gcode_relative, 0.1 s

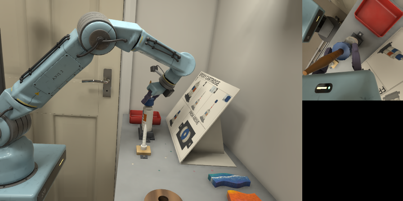R 540 184 1003, -45 38 -81, 66 76 -1, 52. Camera 434 -650 1222, 11 96 -26, 99 -9 9

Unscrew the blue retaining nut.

G91 G1 X2.3 Y-3.0 Z0.0 A-0.2 B-0.1 C-9.8 S52.0
